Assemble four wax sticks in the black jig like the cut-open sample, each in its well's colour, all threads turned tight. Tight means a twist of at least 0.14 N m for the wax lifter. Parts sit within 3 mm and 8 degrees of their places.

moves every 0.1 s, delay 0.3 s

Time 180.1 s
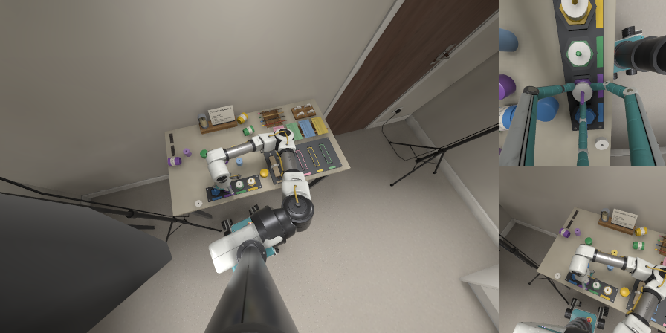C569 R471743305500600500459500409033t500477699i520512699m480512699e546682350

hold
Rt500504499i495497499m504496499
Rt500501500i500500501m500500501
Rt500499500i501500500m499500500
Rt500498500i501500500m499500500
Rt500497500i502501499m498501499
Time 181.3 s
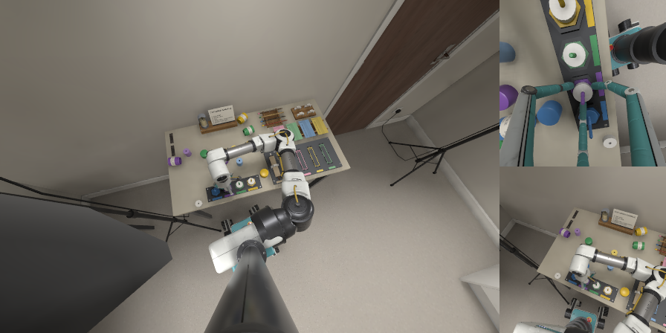C569 R471743306500600500455500411042t500472699i524514700m477514699e547682350

R499499498500430500500
R500499498500425500500e500481505
R500499498500423500500
R500499499500423500500
R499499499500423500500
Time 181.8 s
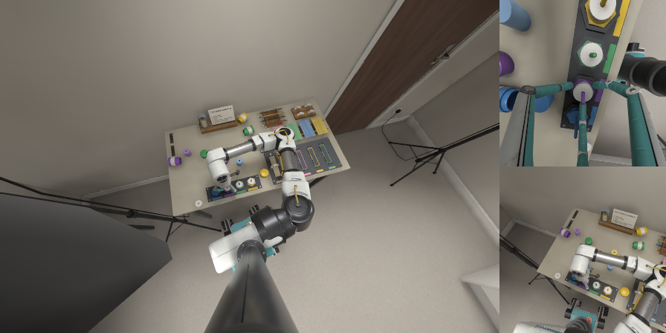C569 R471743305500600500515500401045t500471699i525515700m475515699e546677352

R499499499500422500500
R499499499500422500500
R500499499500422500500e501483503
R500499498500423500500
R500499498500423500500
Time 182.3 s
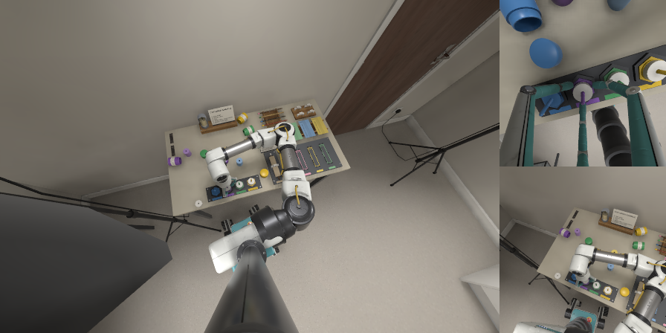C569 R471743306500600500594500467045t500471699i525515700m475515699e545671353

R499499498500422500500
R499499499500422500500
R499499499500422500500
R500499499500423500500
R500499499500423500500
